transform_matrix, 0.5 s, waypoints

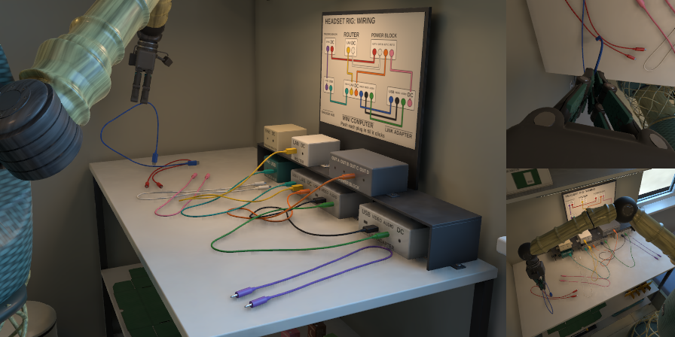R 848 113 249, -12 17 -98, -81 -58 0, 3. Camera -560 -874 464, 89 38 -26, 39 -92 -1
matrix: 0.570 -0.812 -0.122 0.848 -0.795 -0.583 0.168 0.113 -0.208 0.001 -0.978 0.249; gripper: 0.003

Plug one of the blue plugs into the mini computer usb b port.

matrix: 0.571 -0.812 -0.118 0.854 -0.795 -0.583 0.168 0.101 -0.206 -0.002 -0.979 0.280; gripper: 0.000
